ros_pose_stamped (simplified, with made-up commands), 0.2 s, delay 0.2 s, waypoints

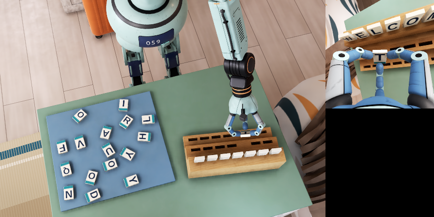R 589 179 113, 62 2 -78, -61 -61 -50, 30, tips 0 -25 133, 22 13 134, -15 9 130. Base. Camera 939 -200 1291, -39 10 -91, 26 97 0
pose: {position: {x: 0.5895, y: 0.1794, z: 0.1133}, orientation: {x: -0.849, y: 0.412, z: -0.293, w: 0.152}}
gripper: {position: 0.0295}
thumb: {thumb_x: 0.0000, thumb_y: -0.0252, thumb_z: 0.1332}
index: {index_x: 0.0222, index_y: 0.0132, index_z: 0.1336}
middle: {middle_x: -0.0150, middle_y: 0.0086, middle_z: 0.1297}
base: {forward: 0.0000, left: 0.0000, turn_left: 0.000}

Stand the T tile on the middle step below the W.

pose: {position: {x: 0.6267, y: 0.2589, z: 0.1148}, orientation: {x: -0.836, y: 0.371, z: -0.380, w: 0.139}}
gripper: {position: 0.0141}
thumb: {thumb_x: 0.0000, thumb_y: -0.0197, thumb_z: 0.1308}
index: {index_x: 0.0165, index_y: 0.0066, index_z: 0.1297}
middle: {middle_x: -0.0152, middle_y: 0.0089, middle_z: 0.1296}
base: {forward: 0.0004, left: -0.0003, turn_left: 0.000}
